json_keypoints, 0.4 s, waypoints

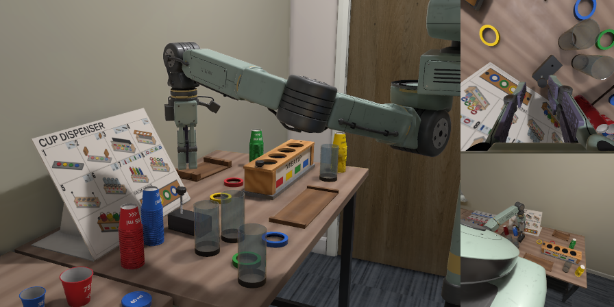R 735 187 175, 0 0 -100, -60 80 0, 41. Base. Camera 125 1189 507, 42 -87 -26, -90 -44 -1
{"arm": {"points": [735.1, 187.6, 294.5, 752.9, 162.8, 174.6, 716.6, 211.3, 174.5]}, "base": [0.0, 0.0, 0.000]}

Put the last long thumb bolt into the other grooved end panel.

{"arm": {"points": [741.3, 205.6, 279.6, 761.5, 183.7, 159.5, 720.7, 228.5, 159.7]}, "base": [0.1, 0.0, 0.000]}
